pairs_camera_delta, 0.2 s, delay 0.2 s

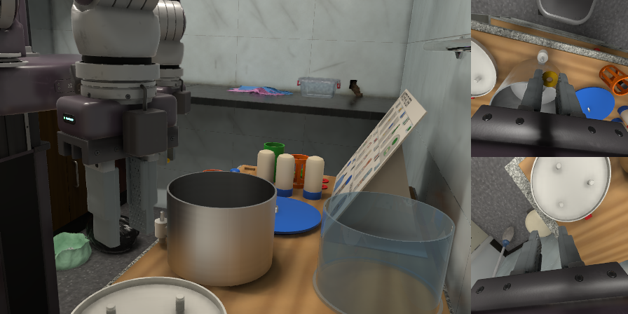R -106 64 393, -4 96 27, 65 -18 74, 28. L -127 -3 720, -4 96 28, 26 -26 93, 23. Base. Camera 375, 4 -96 -27

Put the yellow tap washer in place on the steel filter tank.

R: position x=+1 y=+0 z=+0 | L: position x=-7 y=+53 z=+1 rotation rx=-0.5 ry=+2.9 rz=+0.9 grip=-9 | base forward=+0 left=+0 turn_left=+0.0
